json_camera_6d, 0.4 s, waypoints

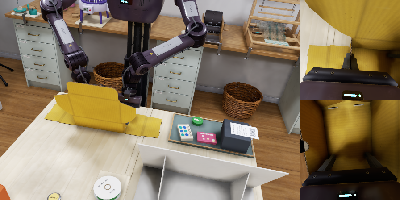R -259 71 1236, 19 83 53, -17 56 -81, 95. L -109 96 1177, -13 97 21, -98 -15 9, 3. Base. Camera 804, 8 -82 -57
{"right": {"position": [-0.259, 0.071, 1.236], "rotation": [0.968, -0.065, -0.242, -0.165, 0.557, -0.814], "gripper": 0.095}, "left": {"position": [-0.109, 0.096, 1.177], "rotation": [-0.121, 0.196, -0.973, -0.984, -0.151, 0.092], "gripper": 0.003}, "base": [0.000, 0.000, 0.000]}

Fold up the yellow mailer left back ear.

{"right": {"position": [-0.262, 0.083, 1.246], "rotation": [0.966, -0.048, -0.256, -0.186, 0.559, -0.808], "gripper": 0.096}, "left": {"position": [-0.109, 0.105, 1.192], "rotation": [-0.103, 0.097, -0.990, -0.984, -0.154, 0.087], "gripper": 0.000}, "base": [0.000, 0.000, 0.000]}
